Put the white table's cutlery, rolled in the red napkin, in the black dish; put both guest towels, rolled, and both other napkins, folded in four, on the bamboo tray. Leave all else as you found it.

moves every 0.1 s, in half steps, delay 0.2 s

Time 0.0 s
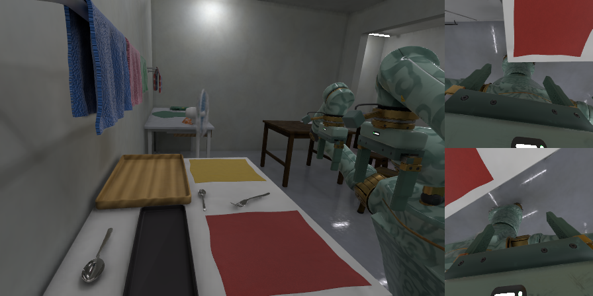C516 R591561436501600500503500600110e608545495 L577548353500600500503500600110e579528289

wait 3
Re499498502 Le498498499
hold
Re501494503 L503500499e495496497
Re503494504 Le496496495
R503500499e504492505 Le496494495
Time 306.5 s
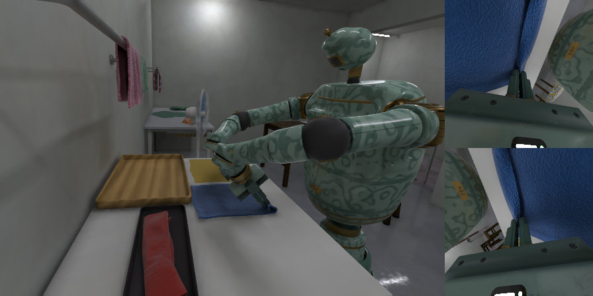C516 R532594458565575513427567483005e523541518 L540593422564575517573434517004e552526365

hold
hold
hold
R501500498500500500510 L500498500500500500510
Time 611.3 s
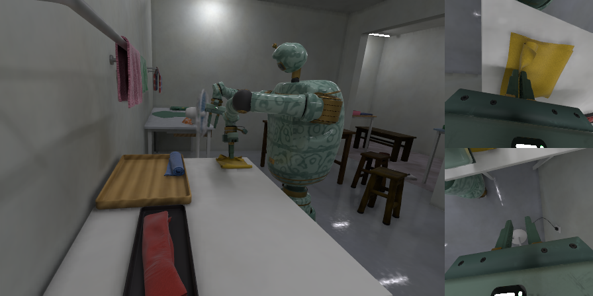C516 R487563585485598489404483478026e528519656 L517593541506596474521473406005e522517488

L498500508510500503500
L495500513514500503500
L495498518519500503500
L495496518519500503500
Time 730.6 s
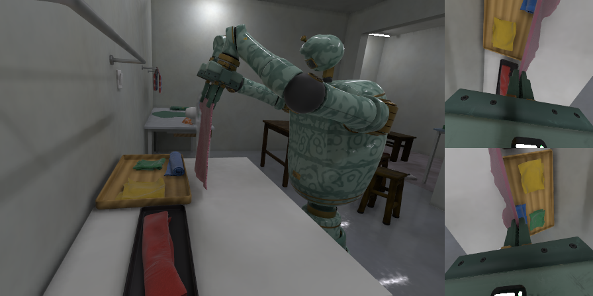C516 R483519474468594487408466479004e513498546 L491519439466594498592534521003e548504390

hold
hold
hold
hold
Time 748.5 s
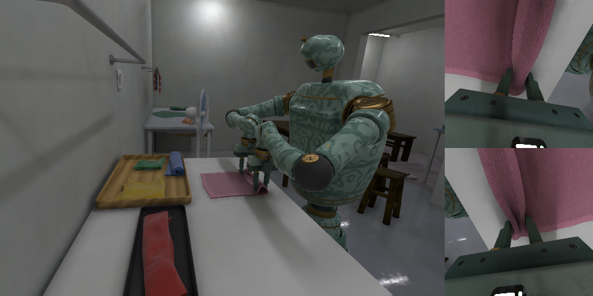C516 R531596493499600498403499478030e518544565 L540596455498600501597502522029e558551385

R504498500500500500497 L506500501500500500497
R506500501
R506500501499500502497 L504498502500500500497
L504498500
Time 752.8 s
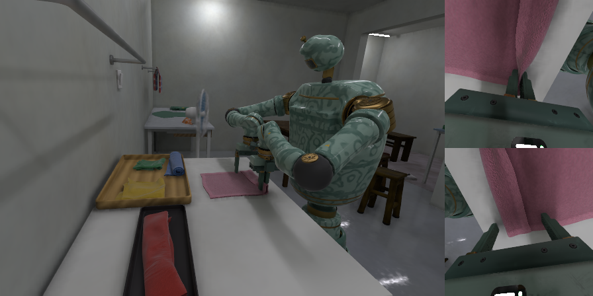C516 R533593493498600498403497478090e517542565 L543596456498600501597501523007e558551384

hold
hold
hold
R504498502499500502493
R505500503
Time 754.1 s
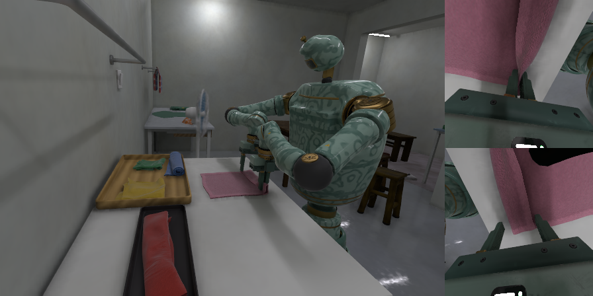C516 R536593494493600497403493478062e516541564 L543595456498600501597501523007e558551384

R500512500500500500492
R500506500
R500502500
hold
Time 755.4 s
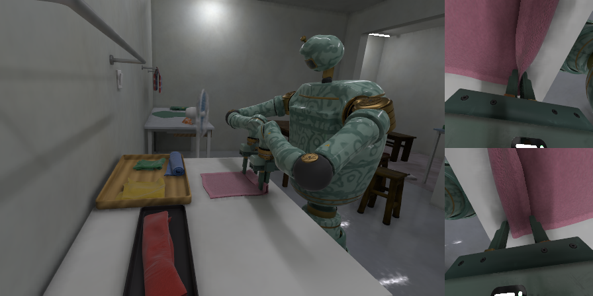C516 R536596494494600497403493478044e518544565 L543595456498600501597501523007e558551384

R498500499501500498497
hold
R499498502500500500497
R499498502
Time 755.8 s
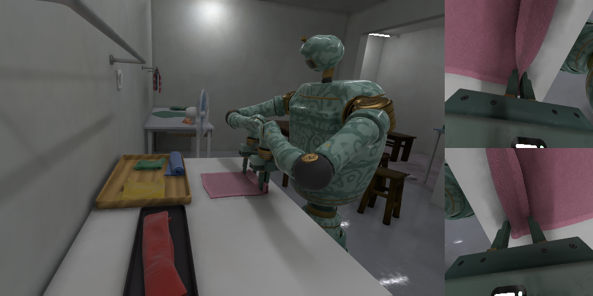C516 R535596494495600497403494478038e518544565 L543595456498600501597501523007e558551384

R498500499498500499497
R498500499
R500500500501500498497
R500498500
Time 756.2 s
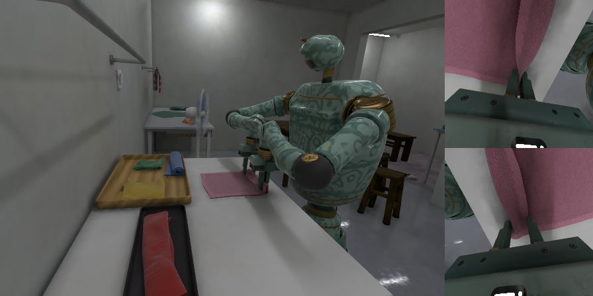C516 R535596494495600497403494478032e518545565 L543595456498600501597501523007e558551384

R500498500500500500497
hold
R502500501500500500497
hold
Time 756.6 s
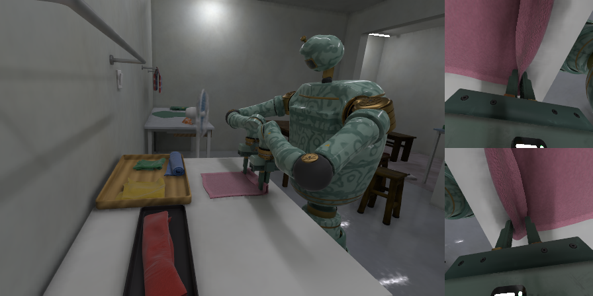C516 R534596494495600497403495478026e518544565 L543595456498600501597501522007e558551384

hold
R503500499
R504500500
R506500501
R508500502
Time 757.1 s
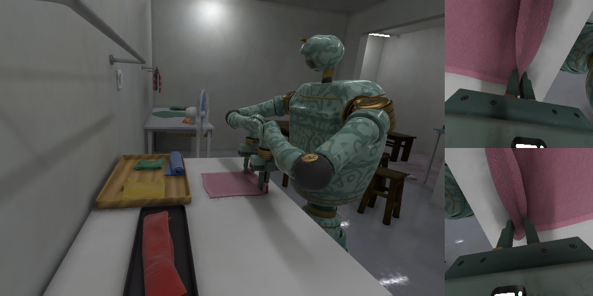C516 R535596494495600497403495478023e518544565 L543595456498600501597501523007e558551384

R508500502501500498500
R508498502
R506498501
R506500501
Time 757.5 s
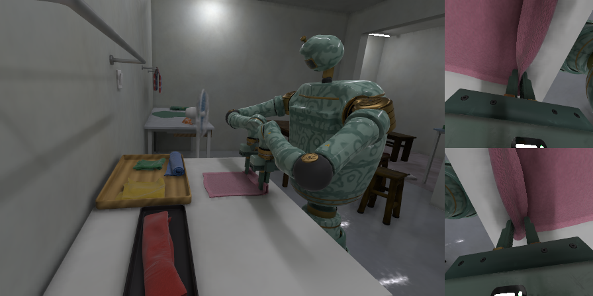C516 R536596494496600497403496478023e518544565 L543595456498600501597501523007e558551384

R506500501501500498500
R506500501
hold
hold
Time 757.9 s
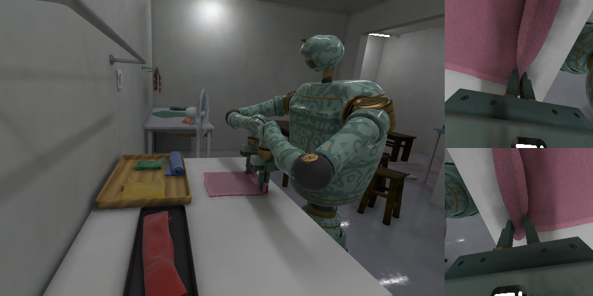C516 R537596494497600498403496478023e517544565 L543595456498600501597501523007e558551384

hold
R500498500500500496500
R500498500500500491500
R497500501502500488500
R497500501504500484500
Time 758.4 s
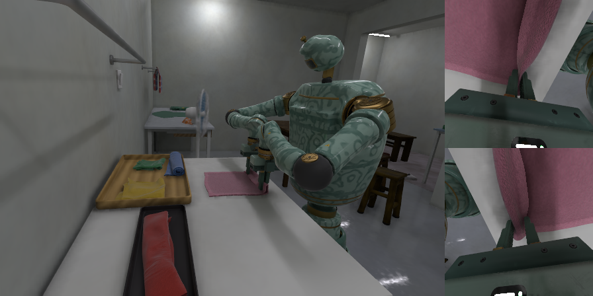C516 R538596494499600498403499478023e518544565 L543595456498600501597501523007e558551384

R498498499505500482500
R496498498503500481500
R496498500503500481500
R497498501504500484500
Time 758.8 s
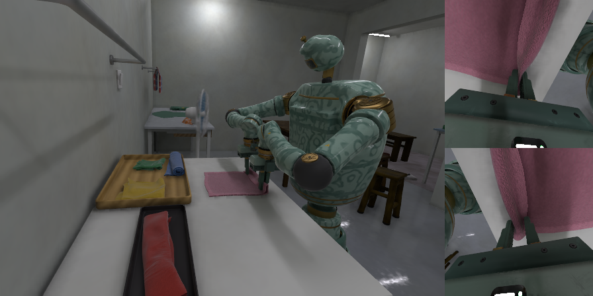C516 R537595494511599501403511478023e517543565 L543595456498600501597501523007e558551384

R498498499504500484500
R496498498503500481500
R496498500503500481500
R496498500504500484500
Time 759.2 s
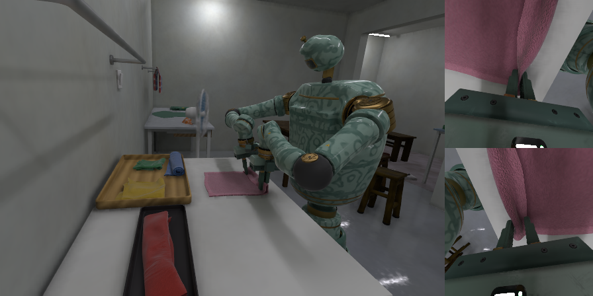C516 R536595494524597504405525479023e517543564 L543595456498600501597501523007e558551384

R497498501502500488500
R498498499501500489500
hold
hold
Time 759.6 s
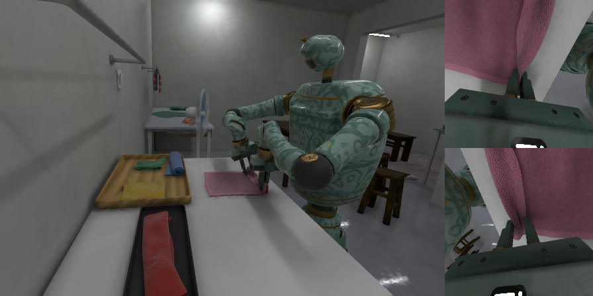C516 R535595494535593506409536479023e517543563 L543595456498600501597501522007e558551384

hold
R502500501500500500497
R500500500
R500500500500500500497
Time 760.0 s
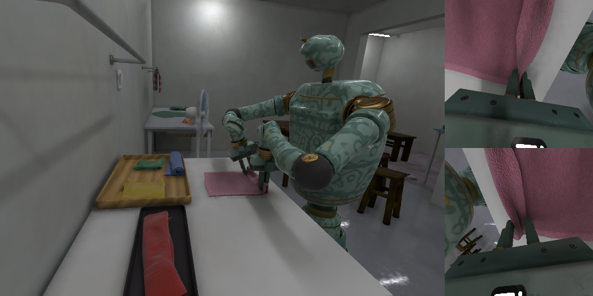C516 R535594494537593506410537479021e516542563 L543595456498600501597501522007e558551384

hold
R502500501500500500497
hold
R500500500500500500497
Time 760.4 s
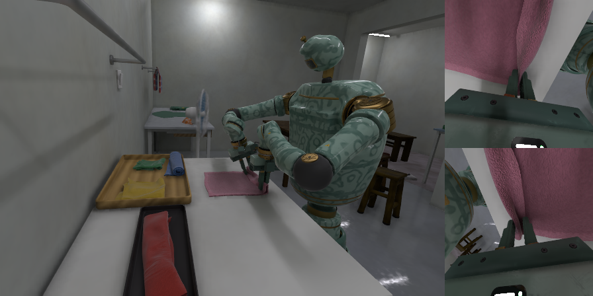C516 R535595494537593506410537479015e516543563 L543595456498600501597501523007e558551384

hold
R500498500500500500497
hold
R502500501500500500497
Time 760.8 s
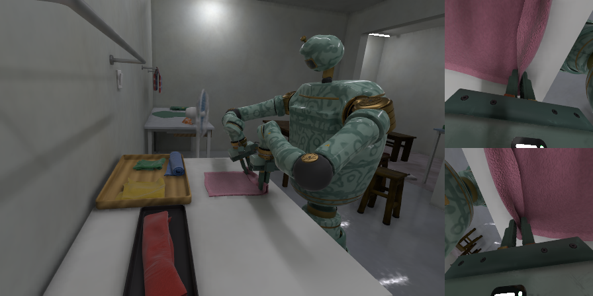C516 R535594494537593506410537479008e516542563 L543595456498600501597501523007e558551384

hold
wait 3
R500500500500500500508
hold
R498500499
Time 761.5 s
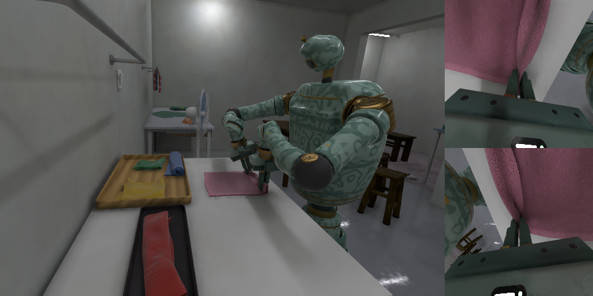C516 R535594494537593506410538479006e516542563 L543595456498600501597501523007e558551384

hold
R498500499
hold
R498502499
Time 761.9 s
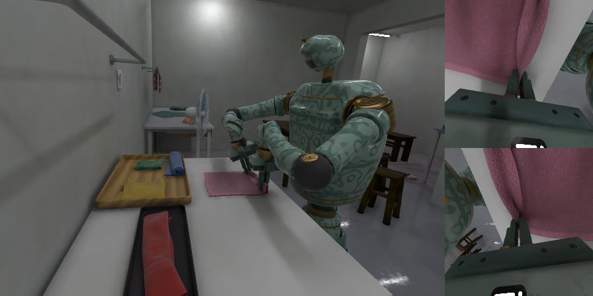C516 R534595494537593506410538479006e516542563 L543595456498600501597501522007e558551384

hold
hold
hold
hold
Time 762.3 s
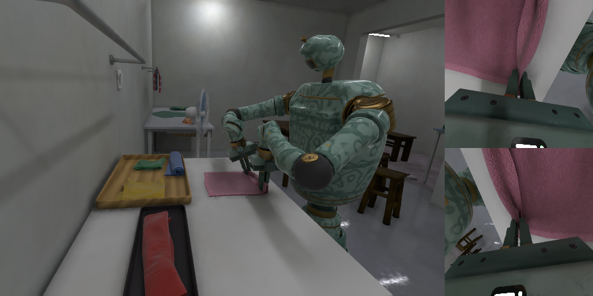C516 R534595493537593506410538479006e516543563 L543595456498600501597501522007e558551384

R500496500501500498500 L500496500501500494500
R497492501 L500494500502500488500
R497486501502500496500 L498490499504500480500
R498482499502500492500 L498486499505500473500
R496482498501500489500 L498486499506500472500
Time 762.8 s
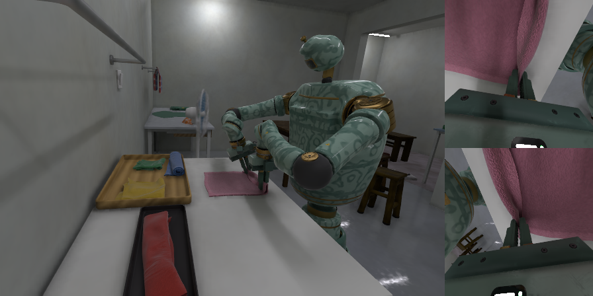C516 R534593494539592507410539480006e516541562 L543594456507600503597492522007e557549384

R494482499501500489500 L496488500506500472500
R494484499503500490500 L494488499506500472500
R492488498504500489500 L494488499506500472500
R489490499503500486500 L494492499506500472500e494502511
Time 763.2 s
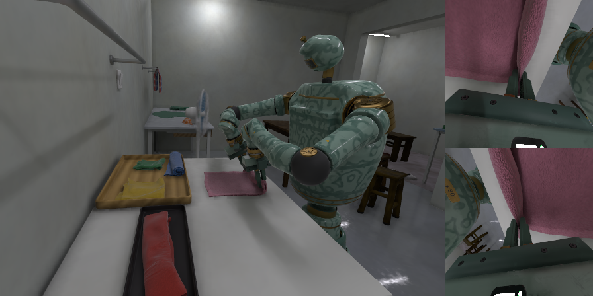C516 R532589493546589509414546480006e515539561 L542592455529595508593470521007e555547385

R489490499504500484500 L492494498507500470500
R488494498504500484500 L490498497506500472500
R486498497504500484500 L489502496505498473500
R488500498502500488500 L490504497505498478500
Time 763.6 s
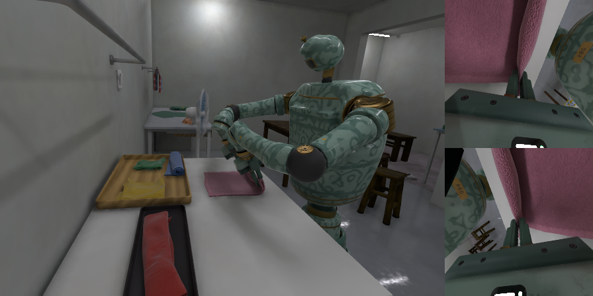C516 R530588493555582511420557482006e514537557 L540590455549586513584449519007e553546388

R492502498500500491500 L494502499504500484500
R496502498500500496500
L500500500
L500500500500500500500
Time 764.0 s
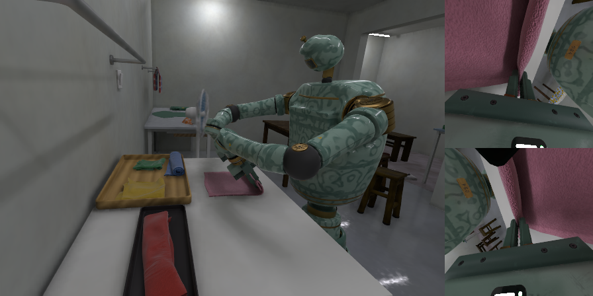C516 R528588492562578512424563482006e514537555 L538591455559579516577439518007e552546390

hold
hold
R505500503
R510502503
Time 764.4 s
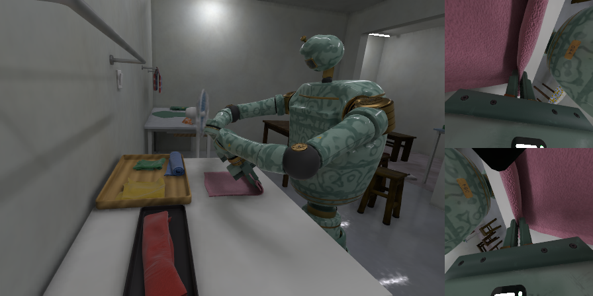C516 R527588492561578512424563482006e514537555 L538591455559579516577439517007e552546390

R514504503 L502500501
R517504502e503514506
R517508502 L504500500
R514512503501500498500 L503500499
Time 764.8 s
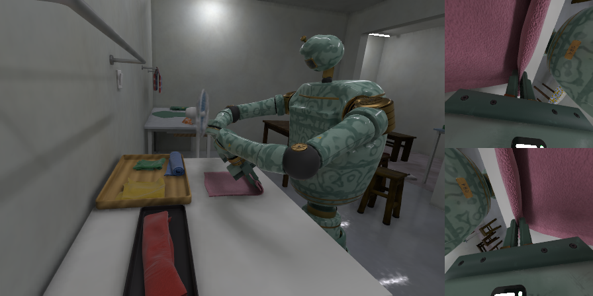C516 R530589493561578512424562483006e514539556 L538591455559579515577439517007e552546390

R506512501 L500502500
R500510500
R494506499 L498502499
R489502499 L496502500
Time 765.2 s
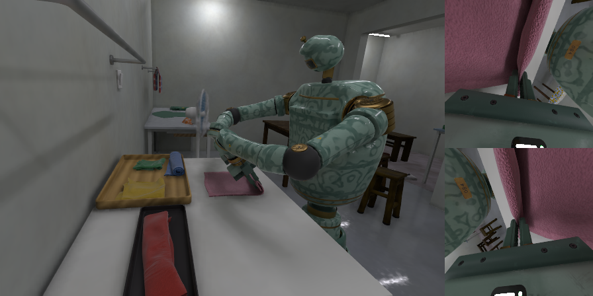C516 R532592493562578513424563483006e515541556 L538592455559579516577439517007e552547390

R489500499 L496502500
R489500499 L496500498499500502500
R489500496 L496500498
R489500496 L496502500
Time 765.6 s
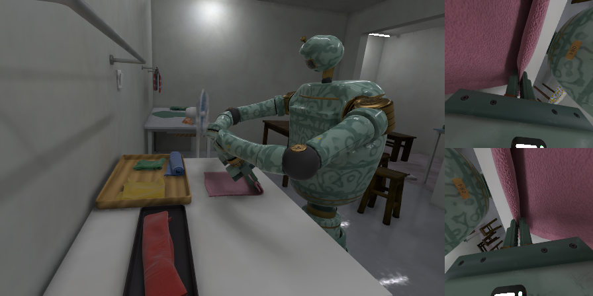C516 R529592492562578512424563483006e514541555 L537592454559579515577439518007e552547391

R489500499
R493500501 L498500499499500502500
hold
hold
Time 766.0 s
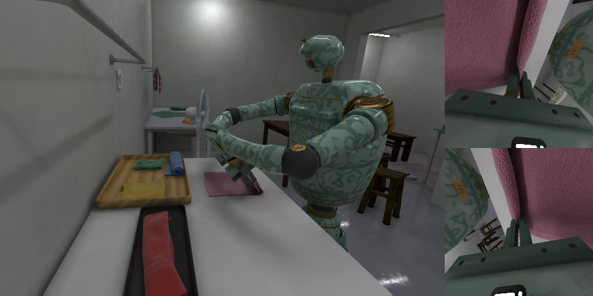C516 R527592492562578513424563483006e514541554 L536593454558580515578440518007e552547391

hold
R500500500499500506500 L500500500500500504500
R500502500498500512500 L500502500499500511500
R503502499494500519500 L500502500496500516500
R501504498494500524500 L500502500495500522500
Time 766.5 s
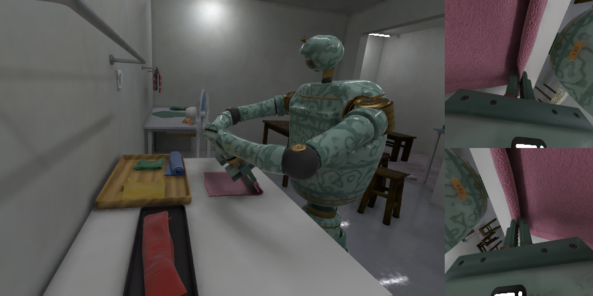C516 R526592492559580512422561482006e514541555 L536593454556581515579442518007e552547390

R500504500495500527500 L500502500494500524500
R500504500495500527500 L500502500495500522500
R500502500495500522500 L499502502497500519500
R500502500497500514500 L499502502497500514500
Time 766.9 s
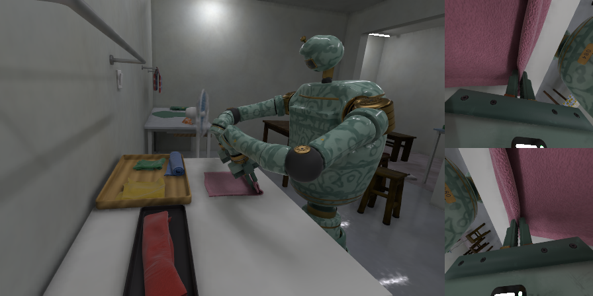C516 R526593492544589508413545480006e515541559 L536593454542590511588456521007e554547388

R500500500498500508500
hold
hold
hold
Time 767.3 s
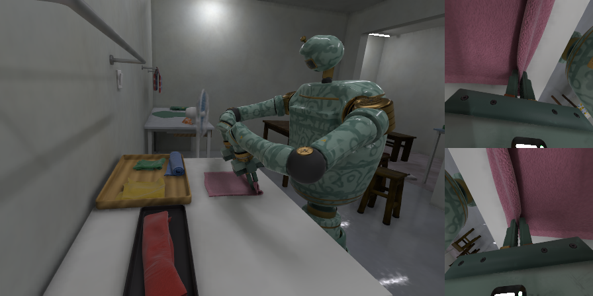C516 R526594492535593506409536479006e515541561 L535594454535593510591464521007e554547387

R502500501500500500519 L500498500502500501519
hold
hold
hold
hold
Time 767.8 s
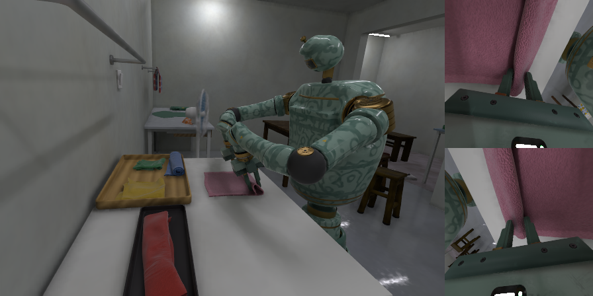C516 R526594492535593506409536479025e515541561 L535594454534593510591464521026e554548387

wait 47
R496500498499500506500 L496500498497500505500
R492500498498500512500 L490498497496500511500e504504502
R489498499497500519500 L484498496497502519500
R486498497495500522500 L480498496495502522497
R484498496495500522500 L480498496494500524509
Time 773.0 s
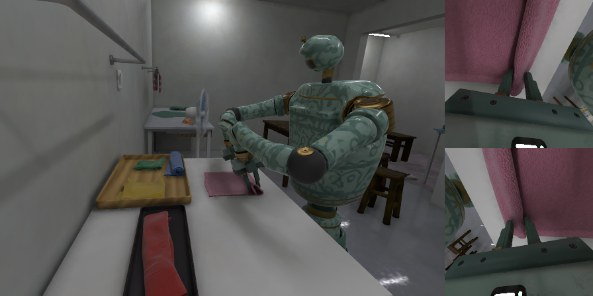C516 R525594491529595505407530479025e516541561 L534594454529595508593470521026e555548387

R484498496496500520500e502508505 L480498496496500520500
R488498498496500516500 L484498496496500516500
R492498498499500511500 L488498498499500511500
L494498499499500506500
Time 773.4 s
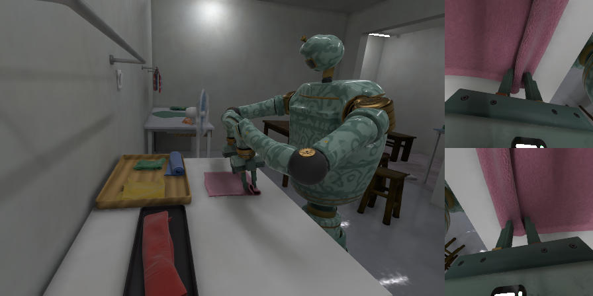C516 R522594491514599501403514478025e516542563 L529593453514599505597486522025e555548386

hold
hold
hold
L500498500501500498520
